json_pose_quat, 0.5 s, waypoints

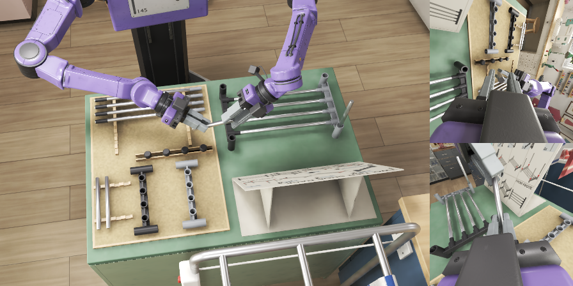R 577 51 150, 53 78 -34, 84 -55 7, 11. L 615 119 215, 8 -74 -67, -16 -67 72, 29. Base. Camera 1274 -91 1357, -46 12 -88, 23 97 1
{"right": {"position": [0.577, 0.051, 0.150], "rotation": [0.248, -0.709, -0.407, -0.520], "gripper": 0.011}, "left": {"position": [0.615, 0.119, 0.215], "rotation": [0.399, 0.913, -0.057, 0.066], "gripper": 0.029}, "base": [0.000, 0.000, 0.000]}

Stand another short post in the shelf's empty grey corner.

{"right": {"position": [0.576, 0.050, 0.150], "gripper": 0.000}, "left": {"position": [0.614, 0.119, 0.215], "rotation": [0.402, 0.911, -0.056, 0.064], "gripper": 0.001}}
